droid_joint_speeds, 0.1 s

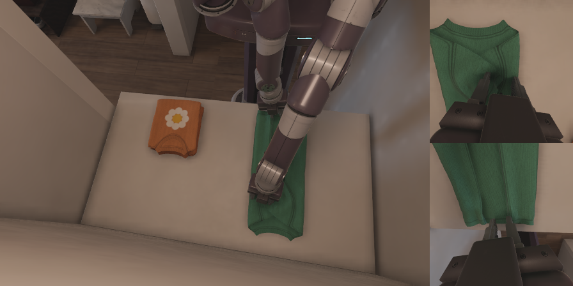R joints -42 23 81 74 122 12 -82, 251 35 51, 0 24 -97, 4 -97 -24, 22. L joints -21 67 42 31 -4 30 15, 551 13 32, 17 -2 -99, -16 -99 0, 48. Torso joints 838. Base. Camera 686 -37 916, -32 -14 -94, -16 98 -9

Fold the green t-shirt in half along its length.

[0.09, -0.26, 0.24, -0.02, -0.16, -0.06, -0.32, 0.77, -0.13, 0.08, -0.08, -0.05, -0.04, 0.05, 0.16, 0.49, 0.000, 0.000, 0.000, 0.00]
